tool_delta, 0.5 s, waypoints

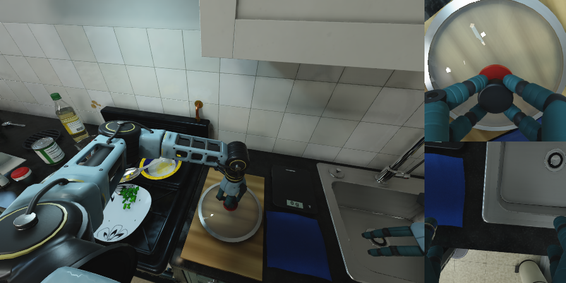R 460 472 148, 2 98 17, 99 0 -14, 112, tips 18 -71 128, 19 71 128, -19 71 129, -19 -71 128. L 68 575 343, 0 100 0, 73 0 68, 15, tips 19 16 129, 19 -16 129, -19 -16 130, -19 17 130. Base. Head 33 41. Camera 666, 0 66 75, 100 0 0

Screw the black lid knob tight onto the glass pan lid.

R500500500500500500500t500500500m500500500r500500500 L499500503499500654485t500492497i500514494m500516494r500482493 B500500500 E500500
